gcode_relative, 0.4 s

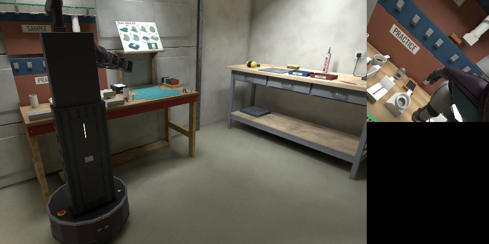R 477 -207 958, 26 0 -97, 97 0 26, 70, tips 13 -2 105, 20 81 105, 6 80 105, -8 33 55, -18 32 50. Base. Camera -1460 290 1301, 75 -56 -36, -60 -80 1

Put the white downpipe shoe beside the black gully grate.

G91 G1 X18.1 Y0.4 Z-24.8 A-5.5 B2.9 C11.5 S71.7
M100 (middle) 0.0 1.0 0.0
